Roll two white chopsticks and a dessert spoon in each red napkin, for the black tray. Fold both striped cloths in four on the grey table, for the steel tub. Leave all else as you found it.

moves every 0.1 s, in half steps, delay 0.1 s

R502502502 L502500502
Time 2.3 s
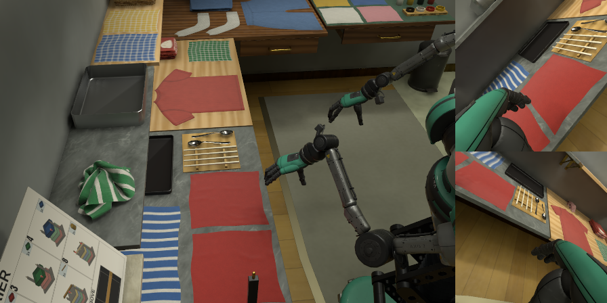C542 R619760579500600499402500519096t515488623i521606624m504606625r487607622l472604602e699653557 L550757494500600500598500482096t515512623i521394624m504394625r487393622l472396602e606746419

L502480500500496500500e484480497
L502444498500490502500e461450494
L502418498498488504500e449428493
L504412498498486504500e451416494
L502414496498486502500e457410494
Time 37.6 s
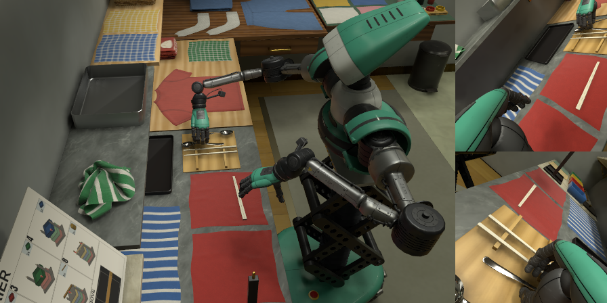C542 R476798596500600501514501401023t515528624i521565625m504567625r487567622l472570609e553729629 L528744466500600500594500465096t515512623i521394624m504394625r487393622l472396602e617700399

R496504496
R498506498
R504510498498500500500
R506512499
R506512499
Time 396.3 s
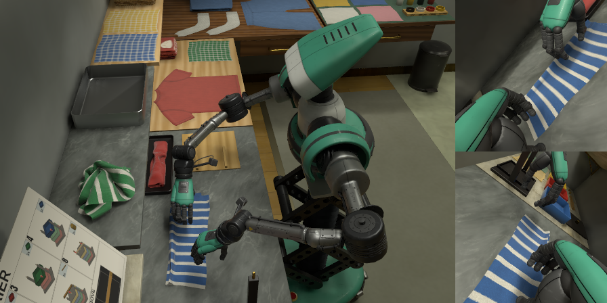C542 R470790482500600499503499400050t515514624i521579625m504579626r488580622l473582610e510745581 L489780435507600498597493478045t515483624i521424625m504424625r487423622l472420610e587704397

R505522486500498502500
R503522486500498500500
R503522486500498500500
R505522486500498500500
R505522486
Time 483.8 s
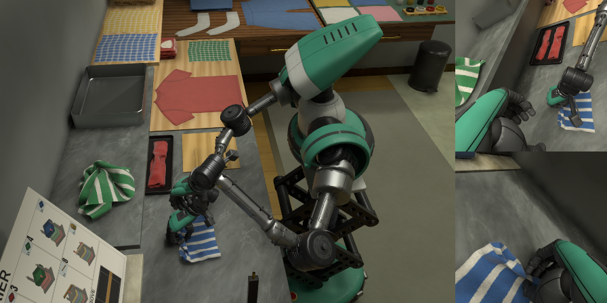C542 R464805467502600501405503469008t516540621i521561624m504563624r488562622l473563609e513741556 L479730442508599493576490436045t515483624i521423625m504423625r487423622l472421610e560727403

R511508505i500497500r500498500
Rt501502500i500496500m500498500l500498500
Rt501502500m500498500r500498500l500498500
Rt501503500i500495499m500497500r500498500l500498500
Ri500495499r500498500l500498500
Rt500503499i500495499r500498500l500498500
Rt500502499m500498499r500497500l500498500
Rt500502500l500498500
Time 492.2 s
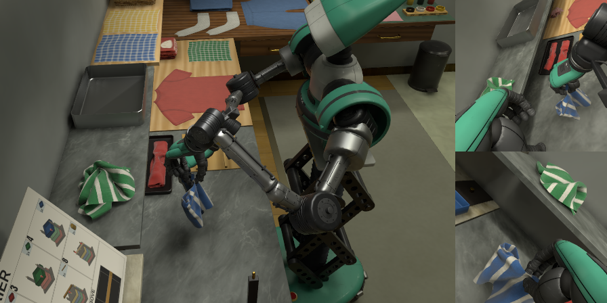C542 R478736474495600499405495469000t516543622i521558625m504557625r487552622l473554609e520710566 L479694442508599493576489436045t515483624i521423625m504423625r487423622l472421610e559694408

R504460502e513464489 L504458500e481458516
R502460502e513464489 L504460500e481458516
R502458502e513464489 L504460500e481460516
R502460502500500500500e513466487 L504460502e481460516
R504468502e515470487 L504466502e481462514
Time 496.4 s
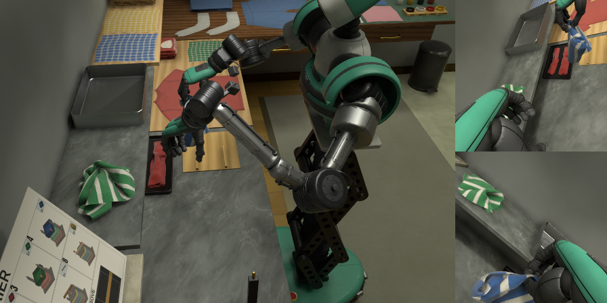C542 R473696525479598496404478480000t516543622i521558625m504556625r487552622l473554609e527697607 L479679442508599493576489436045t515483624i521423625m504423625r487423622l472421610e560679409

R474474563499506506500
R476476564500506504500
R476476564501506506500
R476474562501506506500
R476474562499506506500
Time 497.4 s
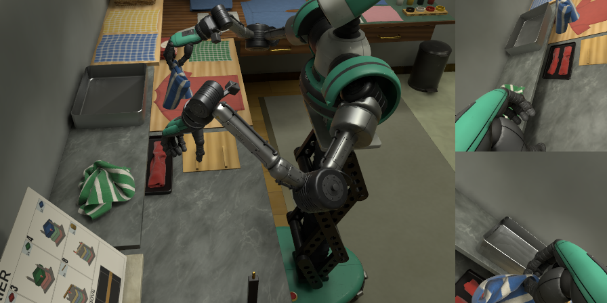C542 R457683556470595497405469490000t516543622i521558625m504556625r487552622l473554609e534691624 L479679442508599493576489436045t515483624i521423625m504423625r487423622l472421610e560679409

R463498511
R463496511
R467496511
R481498508
hold
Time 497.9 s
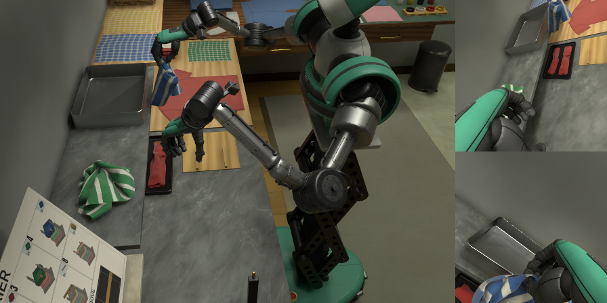C542 R447683559470595497405470490000t516543622i521558625m504556625r487552622l473554609e532690622 L479679441508599493576489436045t515483624i521423625m504423625r487423622l472421610e560679409

hold
hold
hold
hold
hold
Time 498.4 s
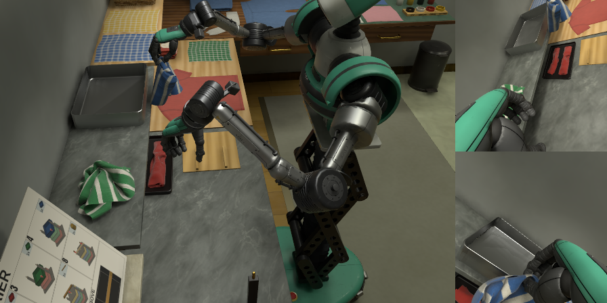C542 R446683559470595497405469490000t516543622i521558625m504556625r487552622l473554609e532689622 L479679441508599493576489436045t515483624i521423625m504423625r487423622l472421610e560679409

R506500499
hold
hold
hold
hold
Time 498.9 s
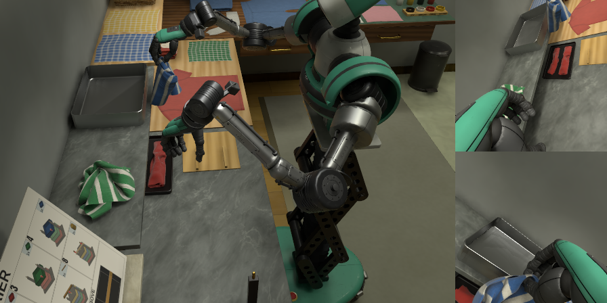C542 R446682559470595497405469490000t516543622i521558625m504556625r487552622l473554609e531690622 L479679442508599493576489436045t515483624i521423625m504423625r487423622l472421610e560679409

hold
hold
hold
hold
hold
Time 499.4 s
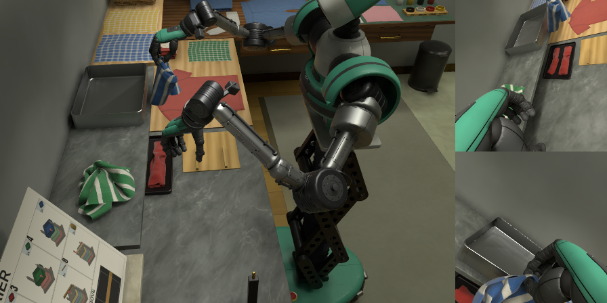C542 R446682559470595497405469490000t516543622i521558625m504556625r487552622l473554609e531690622 L479679442508599493576489436045t515483624i521423625m504423625r487423622l472421610e560679409

hold
hold
hold
hold
hold
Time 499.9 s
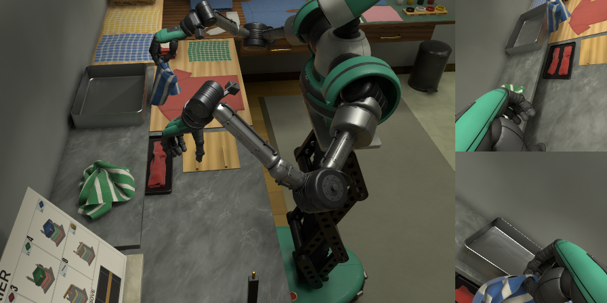C542 R446682559470595497405469490000t516543622i521558625m504556625r487552622l473554609e531690622 L479679442508599493576489436045t515483624i521423625m504423625r487423622l472421610e560679409

hold
hold
hold
hold
hold
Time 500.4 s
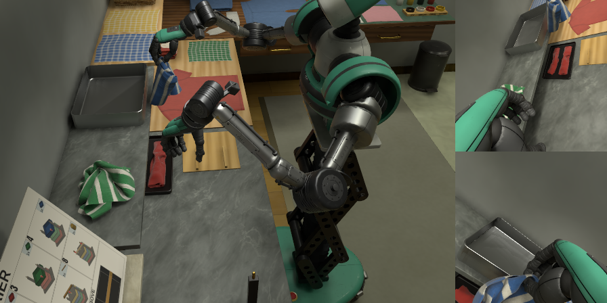C542 R446682559470595497405469490000t516543622i521558625m504556625r487552622l473554609e531690622 L479679442508599493576489436045t515483624i521423625m504423625r487423622l472421610e560679409

hold
hold
hold
hold
hold
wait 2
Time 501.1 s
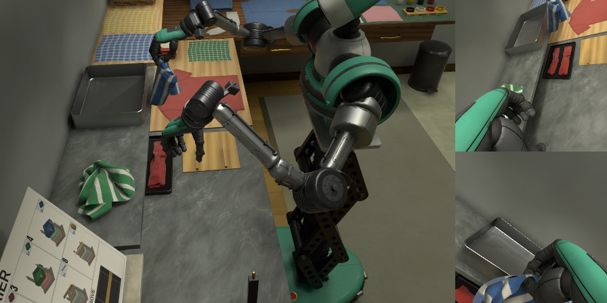C542 R446682559470595497405469490000t516543622i521558625m504556625r487552622l473554609e531690622 L479679442508599493576489436045t515483624i521423625m504423625r487423622l472421610e560679409

hold
hold
R490502499499502494500
R476504498501504490500
R468504497501504488500
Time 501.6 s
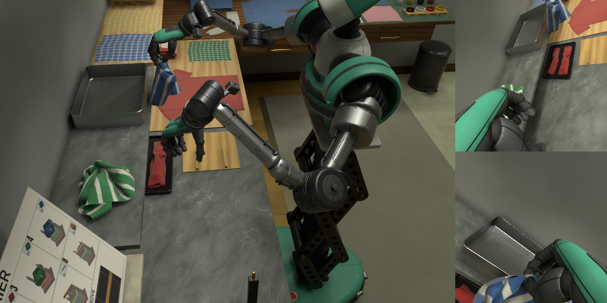C542 R444683559473596498404473491000t516543622i521558625m504556625r487552622l473554609e529689619 L479679442508599493576489436045t515483624i521423625m504423625r487423622l472421610e560679409

R467504495501504488500
R469504495501504486500
R472504497501504488500
R472504499501502488500
R472504497501504488500
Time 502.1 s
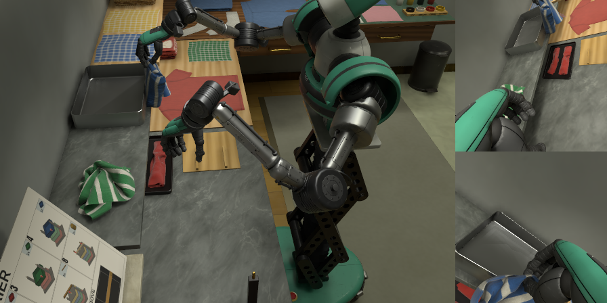C542 R435684558484599499401484494000t516543622i521558625m504556625r487552622l473554609e523685612 L479679442508599493576489436045t515483624i521423625m504423625r487423622l472421610e560679409

R470504497501504488500
R470504497499504490500
R470508497499502494500
R470512497
R472514499
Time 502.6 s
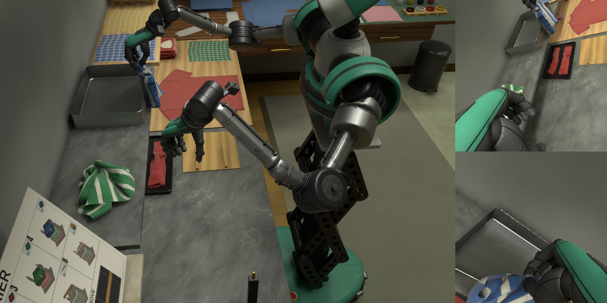C542 R426685557494600500400494496000t516543622i521558625m504556625r487552622l473554609e518680604 L479679441508599493576489436045t515483624i521423625m504423625r487423622l472421610e560679409

R472512499
R472512497
R472514497
R472514499498500504500
R472514499
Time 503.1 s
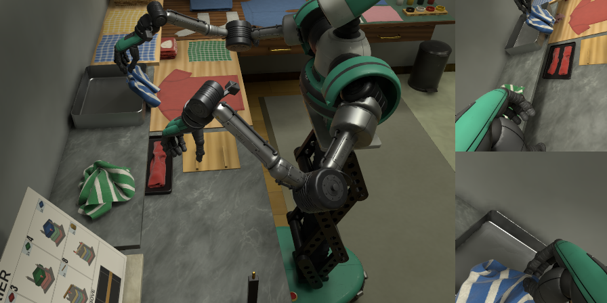C542 R417689556493600500400493496000t516543622i521558625m504556625r487552622l473554609e515677599 L479679442508599493576489436045t515483624i521423625m504423625r487423622l472421610e560679409

R472514499
R476512498
R488506499
hold
hold
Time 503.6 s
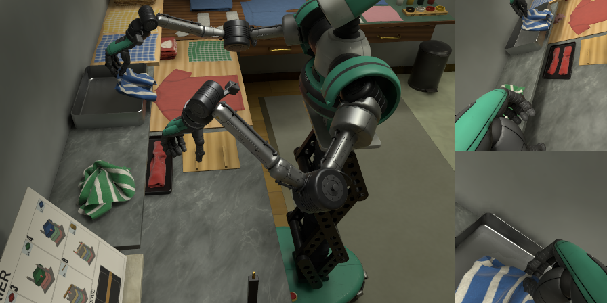C542 R410691555492600500400492496000t516543622i521558625m504556625r487552622l473554609e514674593 L479679441508599493576489436045t515483624i521423625m504423625r487423622l472421610e560679409

hold
hold
hold
R504502502
hold
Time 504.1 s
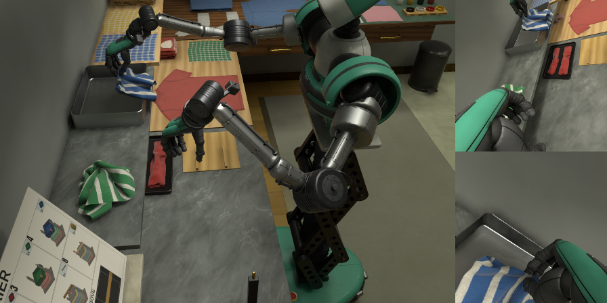C542 R410691555492600500400492496000t516543622i521558625m504556625r487552622l473554609e514674593 L479679442508599493576489436045t515483624i521423625m504423625r487423622l472421610e560679409

hold
hold
hold
hold
R506500499
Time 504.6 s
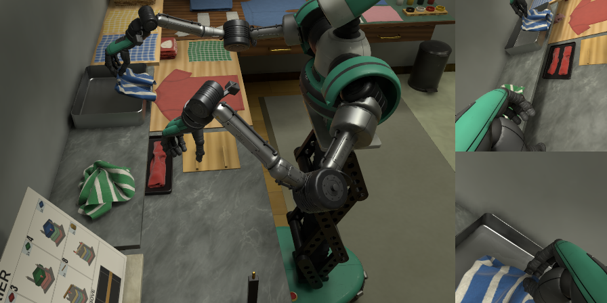C542 R410691555492600500400492496000t516543622i521558625m504556625r487552622l473554609e514674593 L479679442508599493576489436045t515483624i521423625m504423625r487423622l472421610e560679409

hold
hold
hold
hold
hold
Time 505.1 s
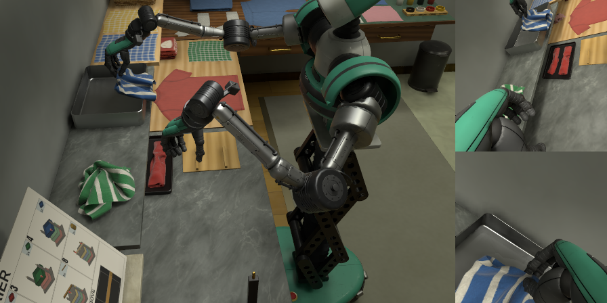C542 R410691555492600500400492496000t516543622i521558625m504556625r487552622l473554609e514674593 L479679442508599493576489436045t515483624i521423625m504423625r487423622l472421610e560679409

R502512502500500502500
R498524500500498504500
R496530500501498506500
R496530500499498506500
R494530501
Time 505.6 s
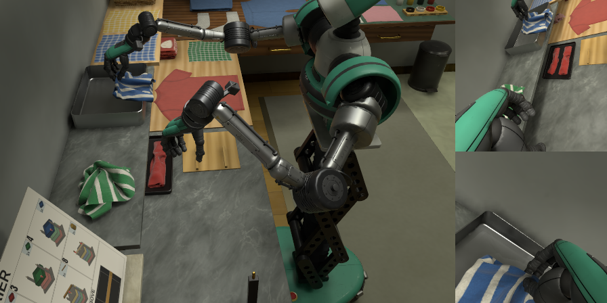C542 R408696555489599500401489495000t516543622i521558625m504556625r487552622l473554609e514676593 L479679442508599493576489436045t515483624i521423625m504423625r487423622l472421610e560679409

R494528501498498504500
R496528500501498506500
R498528500501498506500
R496528500499498506500
R496528500499498506500
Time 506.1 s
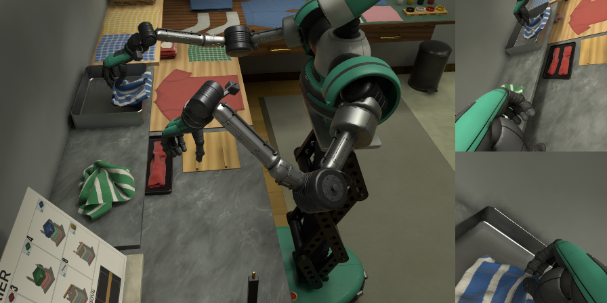C542 R404703555485599499401485493000t516543622i521558625m504556625r487552622l473554609e515679593 L479679442508599493576489436045t515483624i521423625m504423625r487423622l472421610e560679409

R494524501499500506500
R490516501499500508500
R490512499499498508500
R490512499499498508500
R490512499499498508500
